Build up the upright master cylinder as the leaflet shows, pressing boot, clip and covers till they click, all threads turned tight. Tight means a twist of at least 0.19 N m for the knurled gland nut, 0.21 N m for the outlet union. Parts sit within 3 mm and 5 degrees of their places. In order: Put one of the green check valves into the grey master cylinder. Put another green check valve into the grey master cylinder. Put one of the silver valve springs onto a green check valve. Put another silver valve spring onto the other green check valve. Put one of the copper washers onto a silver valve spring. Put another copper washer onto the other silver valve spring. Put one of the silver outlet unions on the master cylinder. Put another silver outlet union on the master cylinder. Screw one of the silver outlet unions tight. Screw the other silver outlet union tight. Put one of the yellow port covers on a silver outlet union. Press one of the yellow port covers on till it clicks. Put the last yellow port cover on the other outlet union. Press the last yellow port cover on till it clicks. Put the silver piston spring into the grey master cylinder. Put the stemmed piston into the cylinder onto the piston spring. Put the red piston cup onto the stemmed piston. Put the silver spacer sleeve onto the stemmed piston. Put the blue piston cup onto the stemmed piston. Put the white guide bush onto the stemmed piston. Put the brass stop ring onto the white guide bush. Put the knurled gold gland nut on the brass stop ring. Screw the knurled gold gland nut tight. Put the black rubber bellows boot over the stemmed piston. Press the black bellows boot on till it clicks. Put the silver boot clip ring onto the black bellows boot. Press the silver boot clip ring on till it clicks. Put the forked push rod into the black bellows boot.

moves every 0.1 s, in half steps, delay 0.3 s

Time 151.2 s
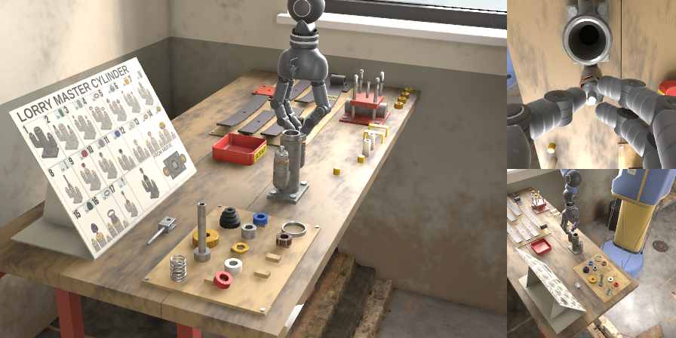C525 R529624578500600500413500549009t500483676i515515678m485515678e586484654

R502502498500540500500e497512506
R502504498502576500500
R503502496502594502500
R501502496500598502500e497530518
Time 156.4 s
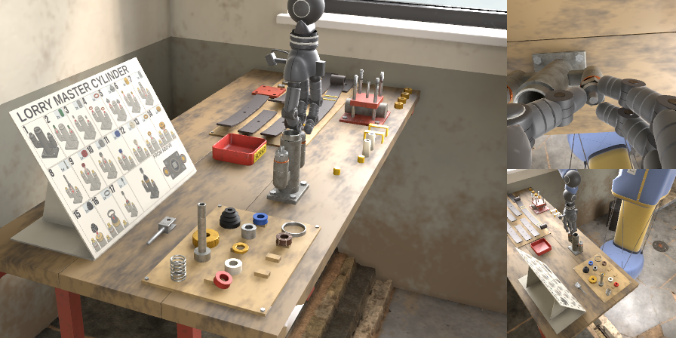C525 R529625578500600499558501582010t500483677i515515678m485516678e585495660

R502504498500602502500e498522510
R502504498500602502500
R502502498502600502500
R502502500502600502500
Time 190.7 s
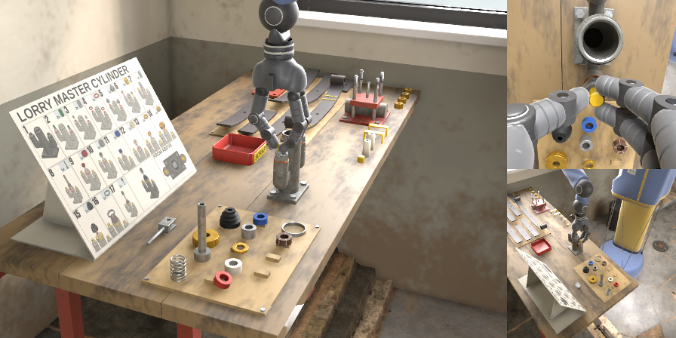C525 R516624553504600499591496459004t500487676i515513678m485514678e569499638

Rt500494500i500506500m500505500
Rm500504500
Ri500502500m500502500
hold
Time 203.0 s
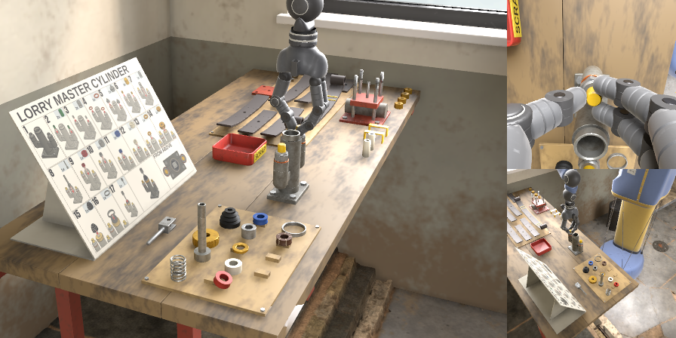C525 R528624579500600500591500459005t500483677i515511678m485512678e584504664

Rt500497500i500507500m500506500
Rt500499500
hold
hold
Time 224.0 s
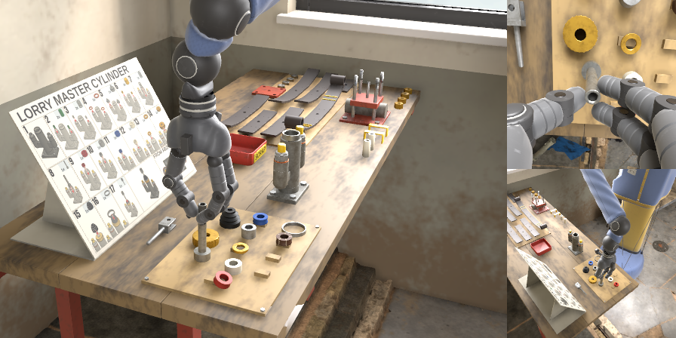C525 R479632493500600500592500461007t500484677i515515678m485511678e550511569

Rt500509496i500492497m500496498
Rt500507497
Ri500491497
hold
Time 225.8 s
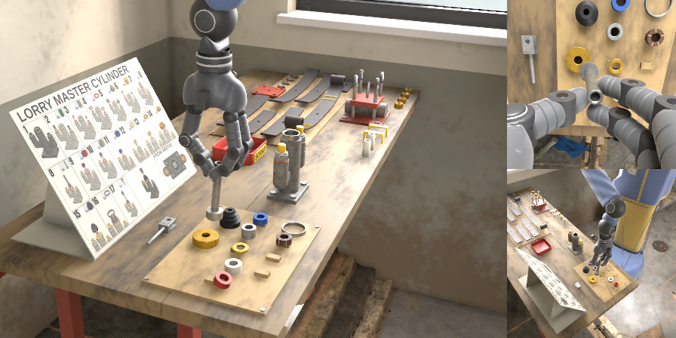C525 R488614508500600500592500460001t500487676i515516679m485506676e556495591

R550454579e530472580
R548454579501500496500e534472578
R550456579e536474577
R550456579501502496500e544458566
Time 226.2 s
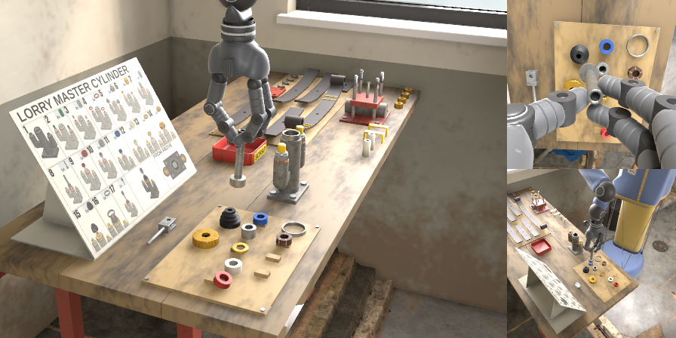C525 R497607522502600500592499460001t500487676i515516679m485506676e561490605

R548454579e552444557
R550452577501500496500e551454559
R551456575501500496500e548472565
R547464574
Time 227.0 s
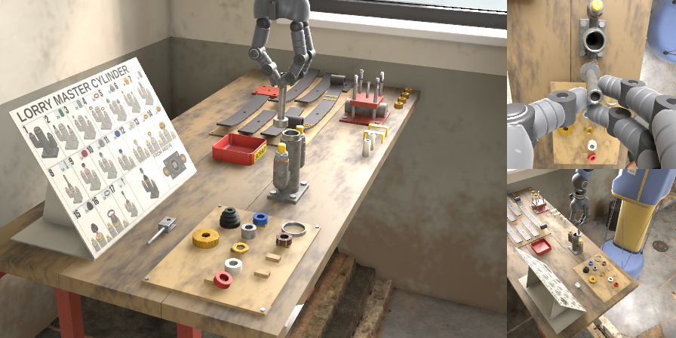C525 R518589556504600499591496460001t500487676i515516679m485506676e582473638

R504522499
hold
hold
hold
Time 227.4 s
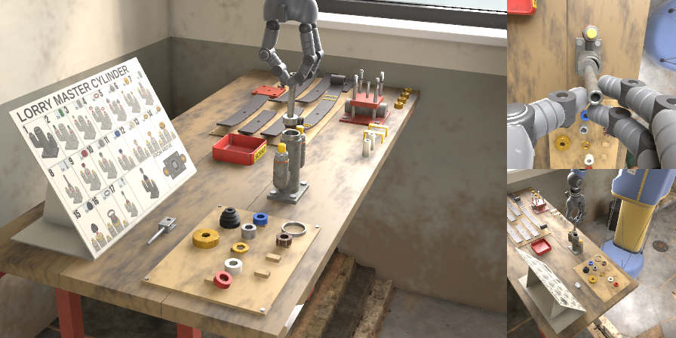C525 R522594564506600500591495460001t500487676i515515678m485506676e584476644

hold
hold
hold
hold
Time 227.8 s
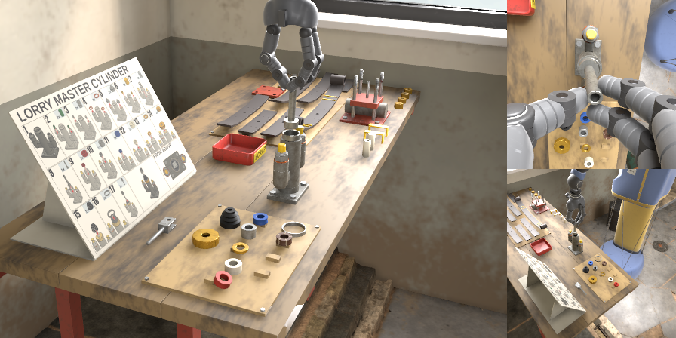C525 R522595564506600500591495460002t500487676i515515678m485506676e584477644

hold
hold
R503498496
R503500492
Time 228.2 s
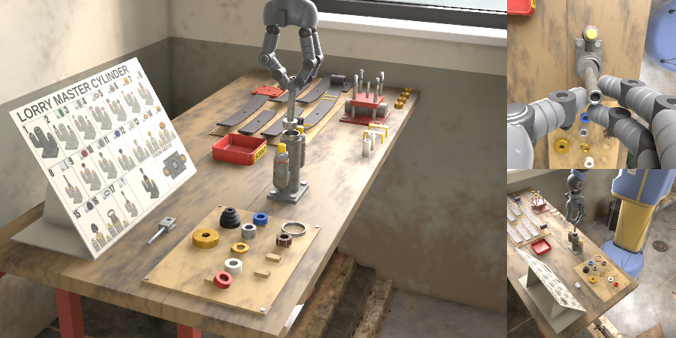C525 R522595564506600500591495460002t500487676i515515678m485506676e584477644

R506502491
R506504491
R505504495
R503502496
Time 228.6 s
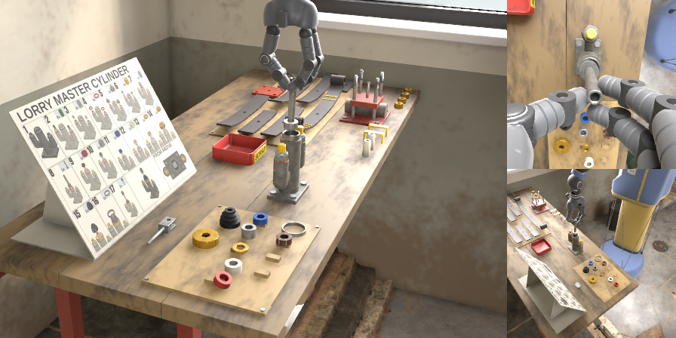C525 R522595563506600500591495460002t500487676i515515678m485506676e583477644

hold
R503500496e498502498
R503500496e498502500
R502502498e498504502
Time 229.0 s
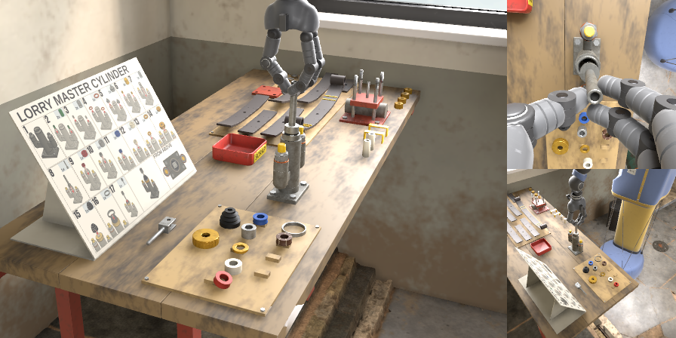C525 R522597563506600500591495460002t500487676i515515678m485506676e583478644

R502502498
R502504498
R502506498
R502496498
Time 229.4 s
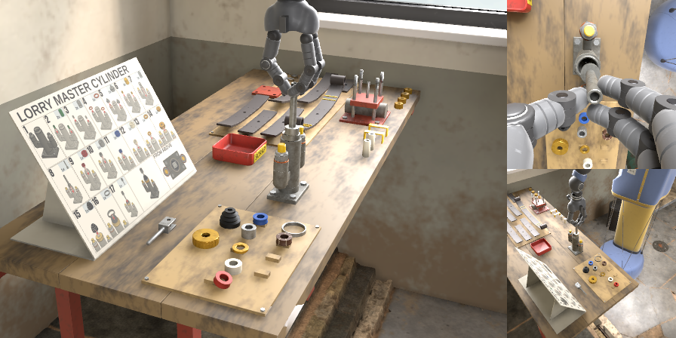C525 R522598563506600500591495460001t500487676i515515678m485506676e583478643

hold
hold
hold
hold
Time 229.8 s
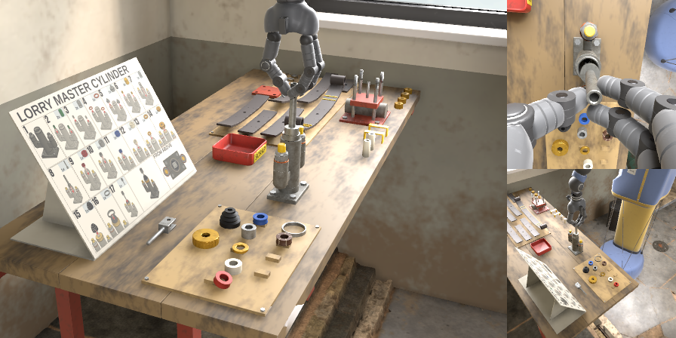C525 R522598563506600500591495460002t500486676i515515678m485506676e582478643

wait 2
R502494498
R502490498
R502490502
R501490504
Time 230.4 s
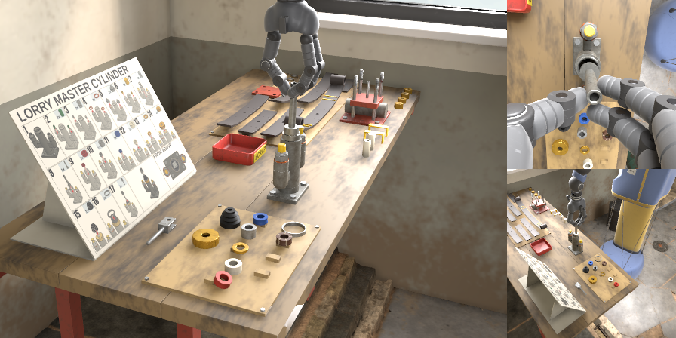C525 R522598563506600500591495460002t500486676i515515678m485506676e582478643

R501494504
R502498500
R502502498
R503502496
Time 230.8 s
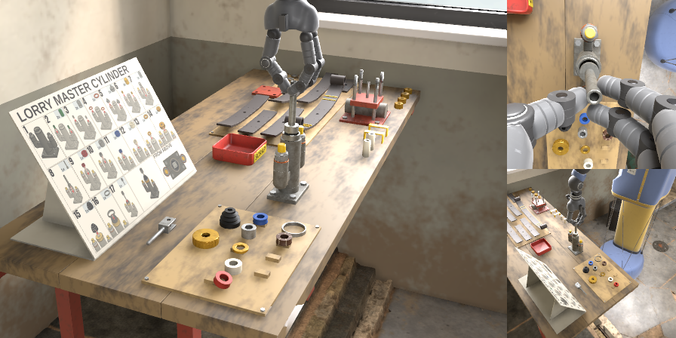C525 R522597564506600500591495460002t500486676i515515678m485506676e583477644

R503500496
R503500496
R502502498
R502504498
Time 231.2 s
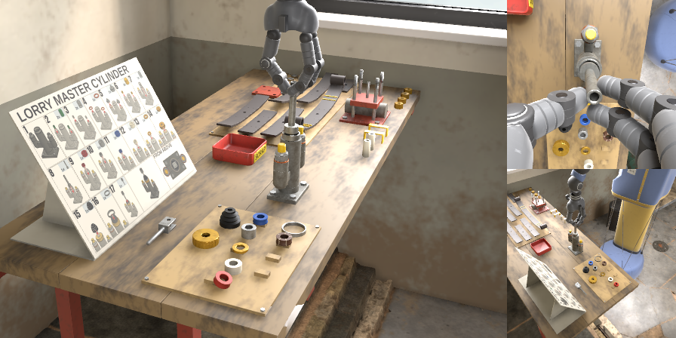C525 R522598564506600500591495460002t500486676i515515678m485506676e583478644

R502504498
R502504498
R502504498
R503504496
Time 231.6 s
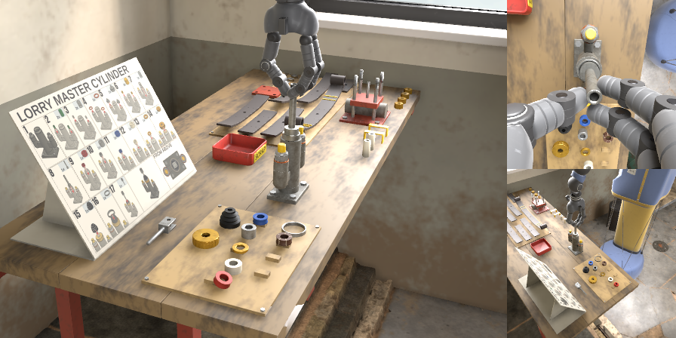C525 R522599564506600500591495460002t500486676i515515678m485506676e583479644

R503502496
hold
hold
R501508496500500498500
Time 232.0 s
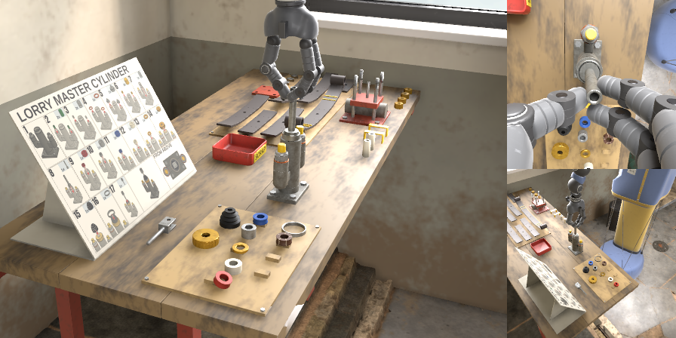C525 R522601564506600500591495460002t500486676i515515678m485506676e582480645

R499522496
R499534496
R500540498e483526495
R502542498e485524495
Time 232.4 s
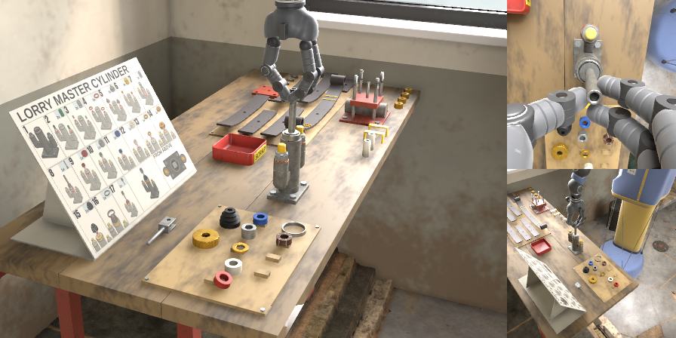C525 R522602564506600500591494460002t500486676i515515678m485506676e581480644

R504542499
R505536497500500500500
R502528498
R500514498
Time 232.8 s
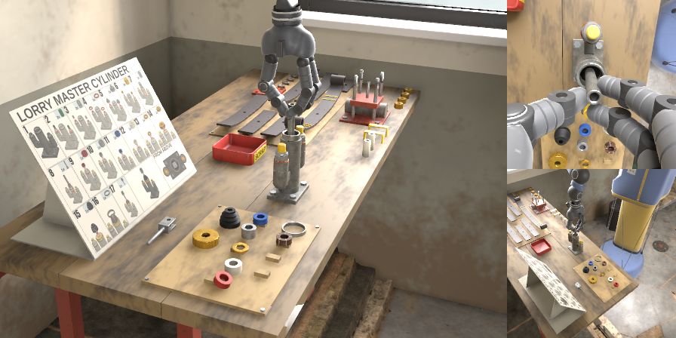C525 R522611564507600501591494460002t500486676i515515678m485506676e578485643

hold
hold
hold
R502498498t500505499m500500501
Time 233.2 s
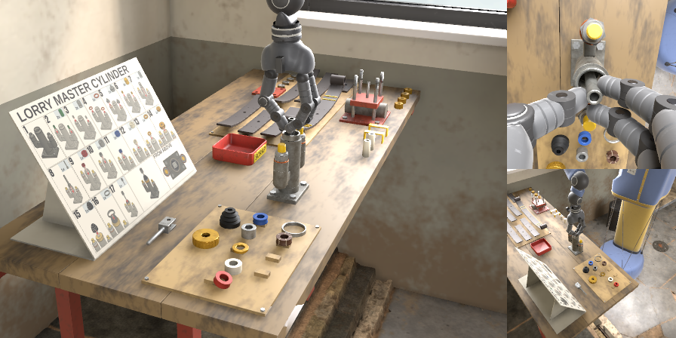C525 R522618564507600500591494460002t500486676i515515678m485506676e576489643

R502498498t500494503i500502501m500512505
Rt500468509i500525507m500539510
Rt500444506i500559505m500554508
Rt500439499i500561501m500566498
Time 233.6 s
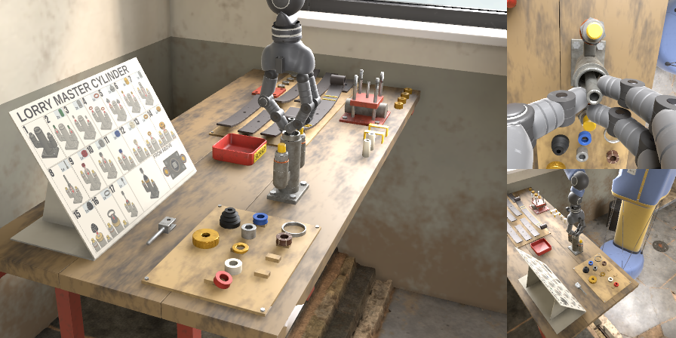C525 R522618563507600500591494460002t500486676i515515678m485506676e576489643

Rt500455493i500539497m500541496
Rt500475493i500526493m500528494
Rm500514495
Rt500494497
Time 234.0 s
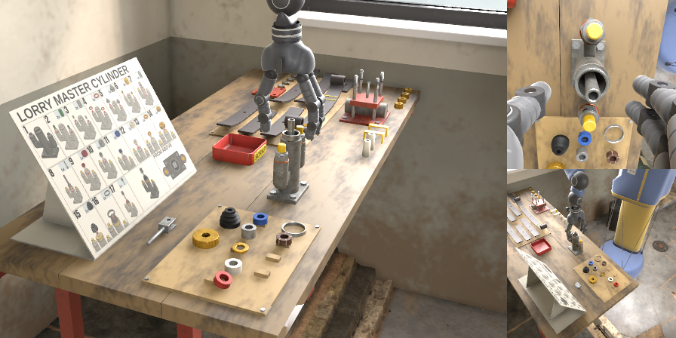C525 R522618564507600500591494460122t500426683i515572684m485570684e576489643

R501498494t500502498i500500498m500500498
R495502479502502500500t500511499i500490499m500490499
R490508462502504502500t500512500i500489500m500489500
R484514447501508504500t500511500i500489500m500489500
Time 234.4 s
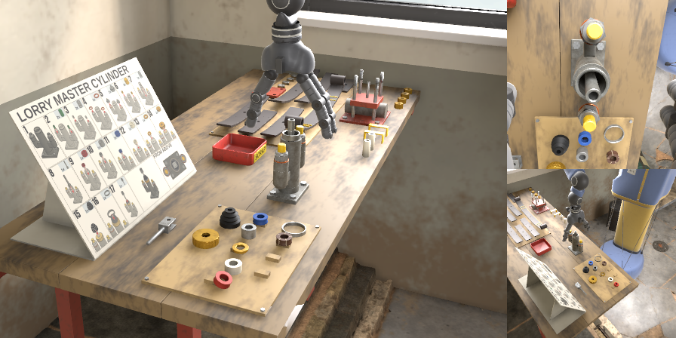C525 R522618564507600500591494460152t500409678i515589679m485588679e576489643

R481516440503514507500t500508500i500489500m500489500e468514450
R480518436503516507500t500506500i500489500m500489500e467514444
R481518432503516507500t500505500i500489500m500489500
R481520432503516507500t500506500i500489500m500489500
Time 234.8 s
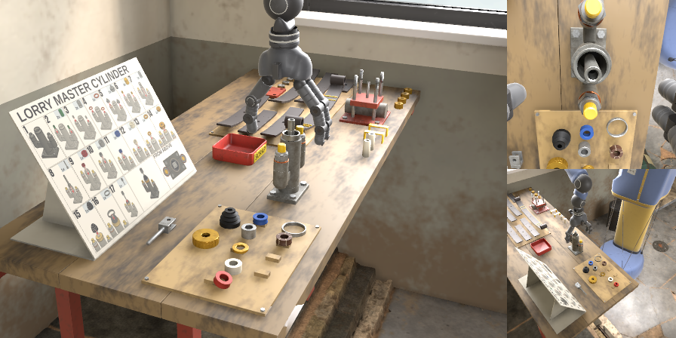C525 R520620557506600501590495456133t500422677i515577679m485577679e572491638

R479518432501516508500t500507500i500489500m500489500
R479518432501516508500t500508500i500489500m500489500
R480518434501516508500t500508500i500489500m500489500e472520437
R481518432503516509500t500509499i500489497m500489497
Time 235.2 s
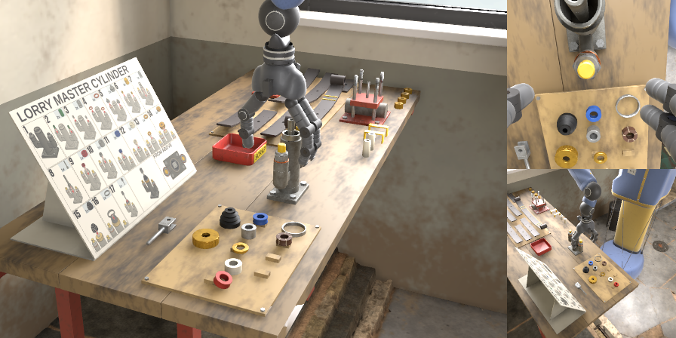C525 R515624543502600503584500446111t500430677i515563678m485563678e565494625

R479516432501516508500t500509499i500488492m500488491
R479520432501516508500t500509500i500488487m500488486
R478518434501516508500t500509500i500488485m500488485
R480518434501516508500t500512493i500490490m500491491
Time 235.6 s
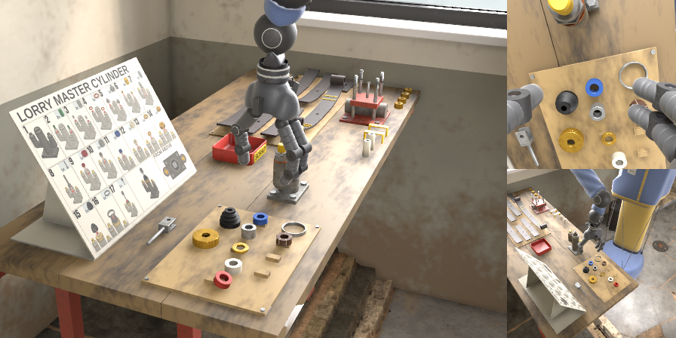C525 R509629529498600505577505436087t500440677i515549678m485549678e559497612

R480518434501516508500t500512488i500497495m500497496e482526434
R481518432501516508500t500512484i500498498m500498498e485524433
R481518432501516508500t500511489m500499499e485528431
R480520434501516508500t500504501i500497499m500497499e487530431
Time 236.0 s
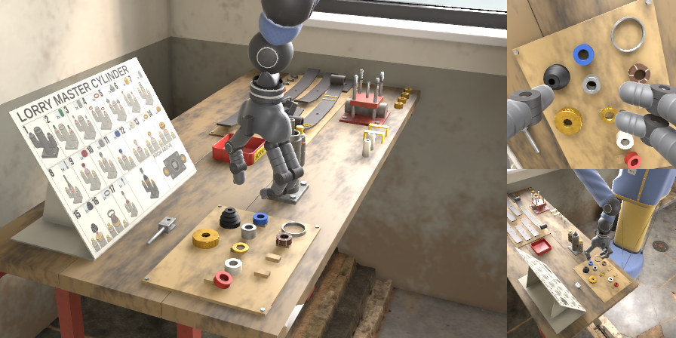C525 R504633515494600506568509427058t500452675i515533662m485533661e554503598

R478518434501516508500t500494506i500499500m500499500
R478518434500516510500t500498500
R481518432498516510500t500503494
R481518432499514508500t500506494
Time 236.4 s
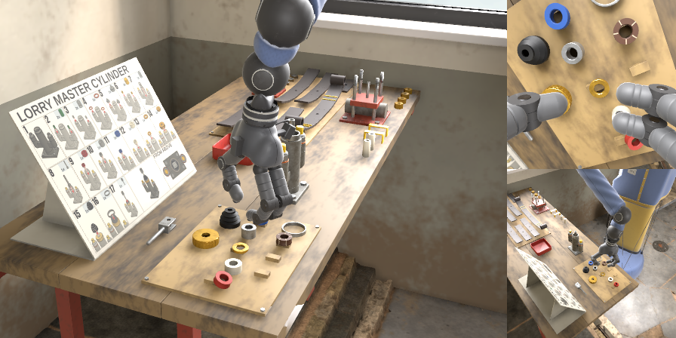C525 R499638501490599508558512419042t500466661i515531660m485531660e551508583

R480518436499514508500t500500498i500499500
R483518443499514508500t500502498i500498499m500498499
R486514447499512508500t500501499i500500501m500500501e502524439
R487512453501510508500i500501501
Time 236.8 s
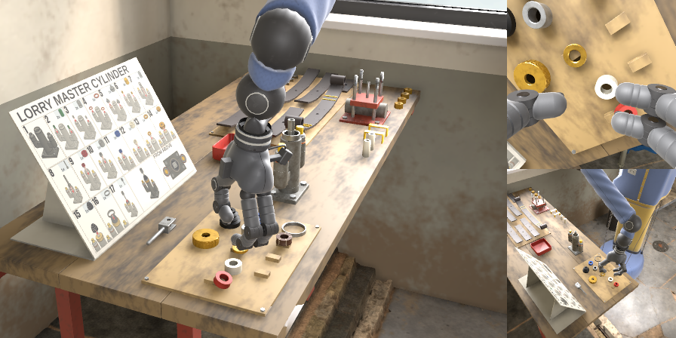C525 R494642487485599509547515413042t500466659i515531660m485530660e550514569

R490508460501508506500m500501501
R491506468
R492504476
R498502486498500502500
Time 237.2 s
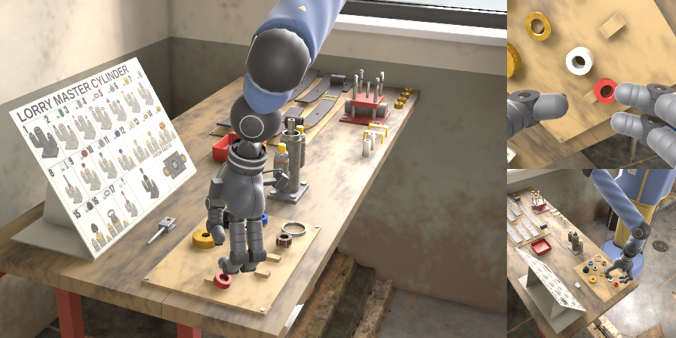C525 R490646475481598511537517409041t500467658i515530660m485530660e550520554

hold
hold
hold
hold
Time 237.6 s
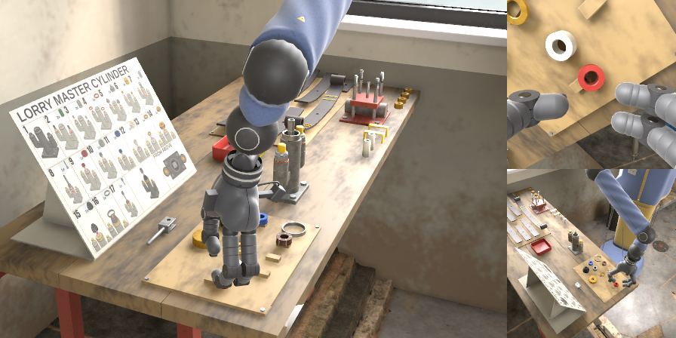C525 R488647471481598510536517408041t500467658i515531660m485530660e551522551

R500498500
R500498502
hold
hold
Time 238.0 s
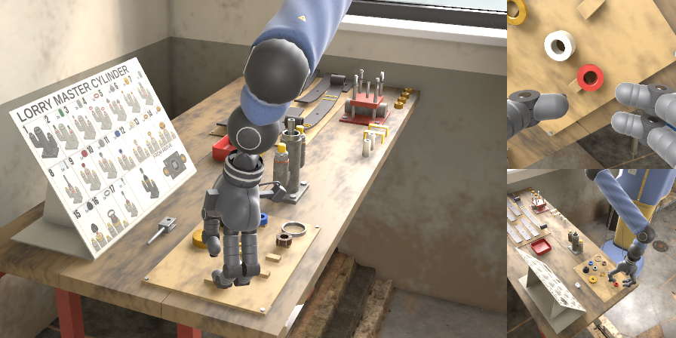C525 R488647471481598510536517408041t500467658i515531660m485530660e550522551

hold
R511520506
R516540513
R512544514
R503532509
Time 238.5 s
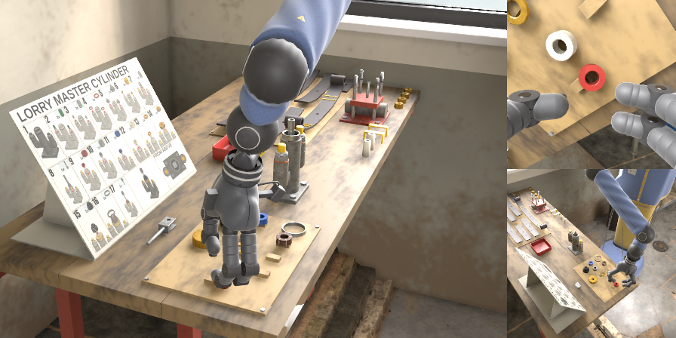C525 R488647471481598510536516408041t500467658i515531660m485530660e550522551

R502516502
hold
R502498498
hold
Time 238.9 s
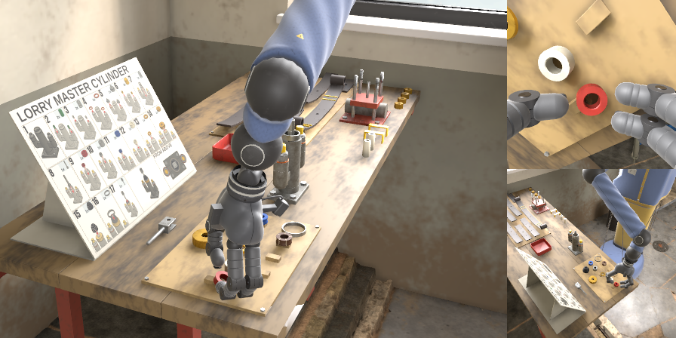C525 R490656474481598510536516408041t500467658i515531660m485530660e549527554

Rt500505501i500495500m500495500
hold
Rt500505500i500495499m500495499
Rt500503500i500495500m500495500
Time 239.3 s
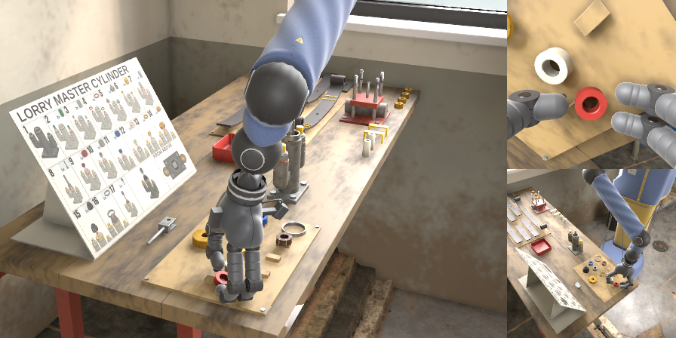C525 R490657473481598510536516408040t500468658i515530660m485530660e549527553

Rt500503500i500495500m500495500
Ri500495500m500495500
Rt500503500i500495500m500495500
Rt500504500i500495500m500495500
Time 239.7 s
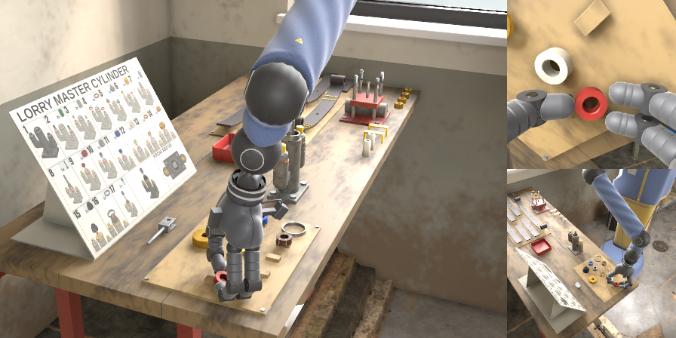C525 R490657473481598510536516408028t500473659i515524660m485524660e549527553

Rt500499500i500495500m500499500
Rt500500499i500499499m500499499
Ri500500499
Rt500503499i500499499m500498499
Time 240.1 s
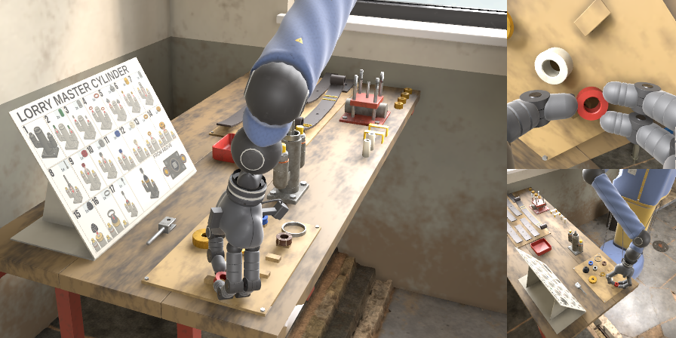C525 R490657473481598510536516408021t500476659i515519661m485519661e549527553

hold
hold
R509478508500498498500
R515460519501494496500e501470520
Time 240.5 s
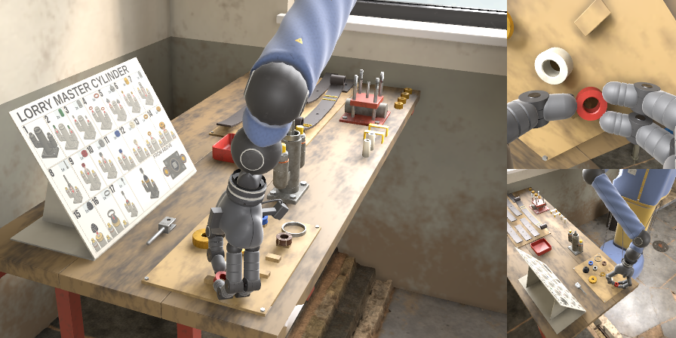C525 R490657473481598510536516408021t500475659i515519660m485519660e549527553

R522450542501488494500
R526452563502484490500
R529456582502480486500
R530458588502478486500e503460582
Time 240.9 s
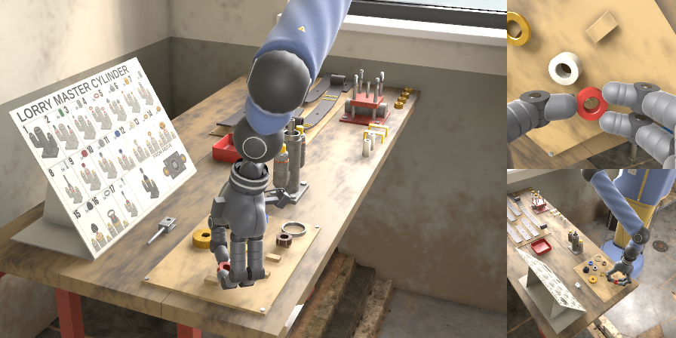C525 R492652476482598510539516409021t500476659i515519660m485519660e549524556

R530460590502478486500e507458582
R532458588502478486500e509460581
R532458588503478484500e513462581
R532458588503478484500
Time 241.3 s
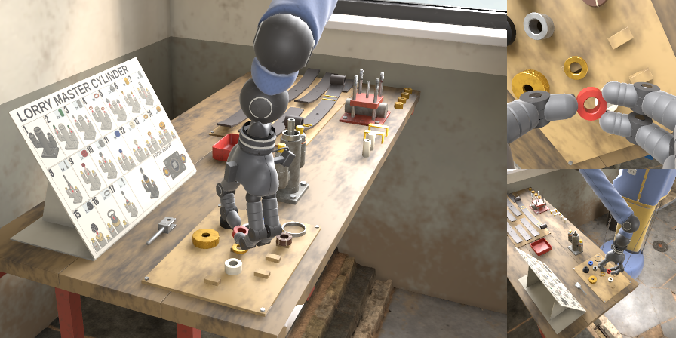C525 R498643494488599509553514417020t500476659i515519660m485519660e550514573

R532458590501478484500
R532458590500478486500
R530458590500478486500e524468577
R532458590500476486500e527466571
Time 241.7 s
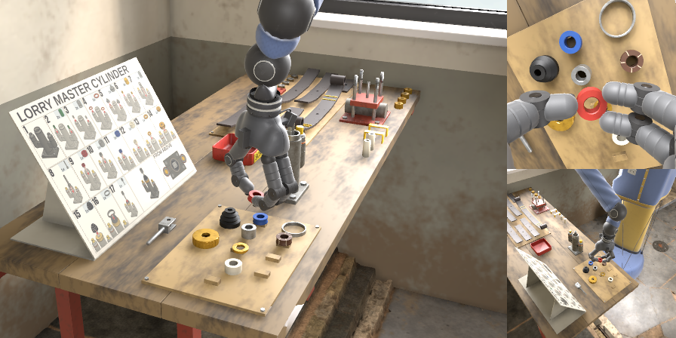C525 R505634513496600508568509427020t500476659i515519660m485519660e553504591

R532458590498476486500e531468574
R532460588498478486500e531472570
R530460588498480486500e532472564
R531460586498480486500
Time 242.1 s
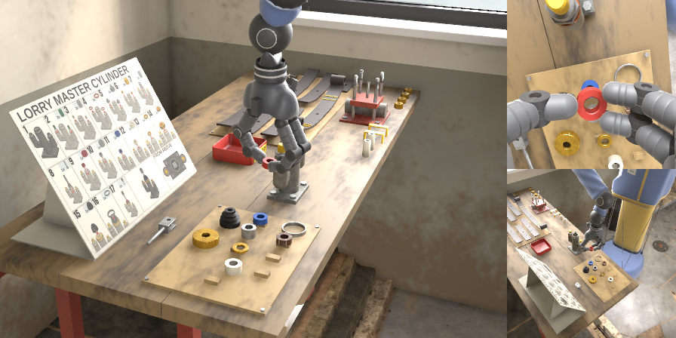C525 R512626532504600507580501439020t500476659i515519660m485519660e559496609

R526462575498480488500
R524468565500484490500
R520474550499490494500
R516480539501494496500
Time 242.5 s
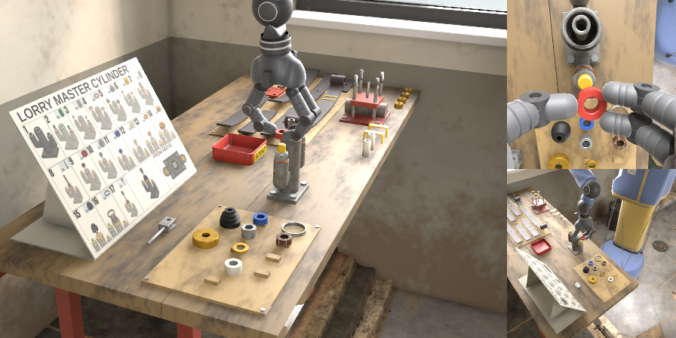C525 R518618551512599506588493453020t500476659i515519660m485519660e566490625

R509488522
hold
hold
R503498496
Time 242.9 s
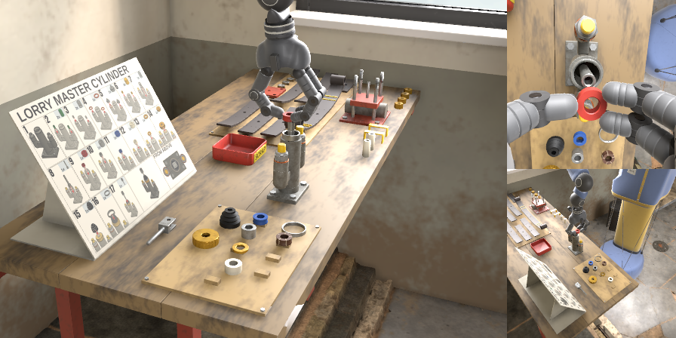C525 R522614561515599506591489459020t500476659i515519660m485519660e572486634

hold
hold
hold
R503496496
hold
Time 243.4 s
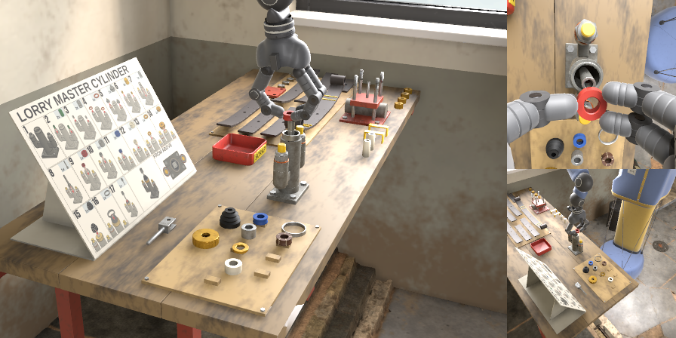C525 R522614562515599507591489459020t500476659i515519660m485519660e572486634

hold
hold
R504498501
R503498505
R505498507
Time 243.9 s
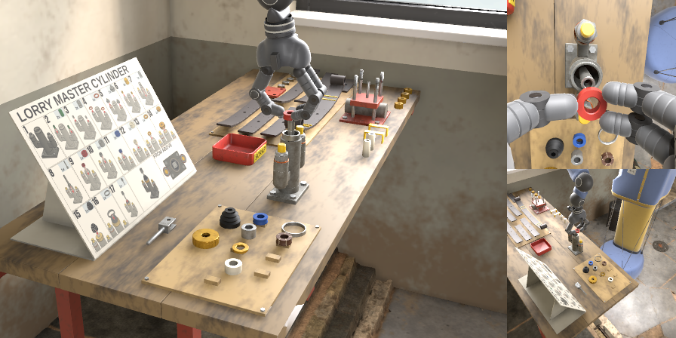C525 R522613561515599507591489459020t500476659i515519660m485519660e572486634

R505498507
R505498509
R505498509
R505500507
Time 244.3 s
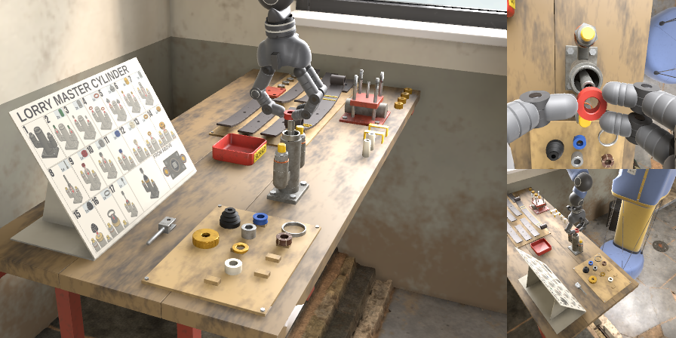C525 R523614563515599507591489459020t500476659i515519660m485519660e573486635

R505502505e502500502
R504502503
R502502500
R502502498
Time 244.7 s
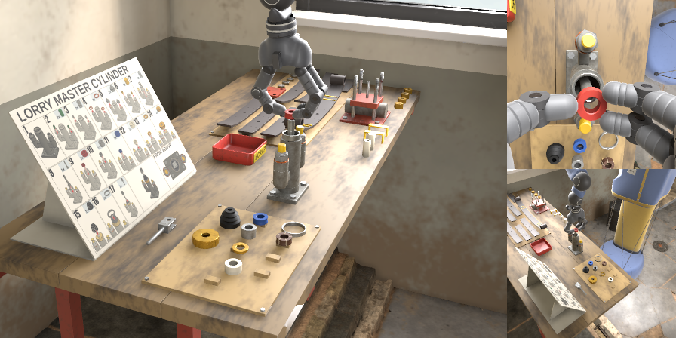C525 R523614565515599507591489459020t500476659i515519660m485519660e574486637

R502502498
R502502498
R502504498
R502504498
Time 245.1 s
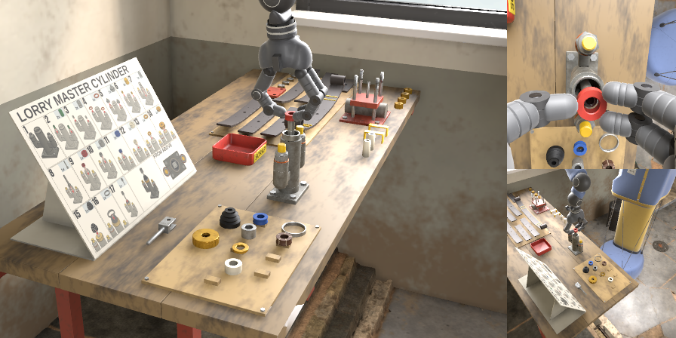C525 R523615565515599507591489459020t500476659i515519660m485519660e574486637

R503506496
R503508496
R502508498
R502508498
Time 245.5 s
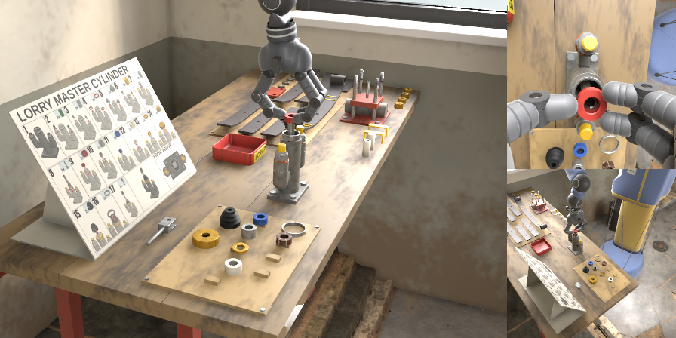C525 R523617566515599507591489459020t500476659i515519660m485519660e573487637

R502508498
R502508498
R502508498
R505508497
